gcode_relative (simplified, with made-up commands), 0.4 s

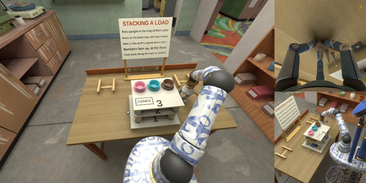R 525 -296 22, 1 0 -100, -20 98 0, 26, tips 0 -20 146, 19 11 146, -19 11 146. Base. Head -6 49. Camera 18 143 738, 66 -7 -75, -10 -99 0

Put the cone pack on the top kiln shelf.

G91 G1 X-0.7 Y1.9 Z73.3 A-0.1 B-0.1 C-0.5 S11.6
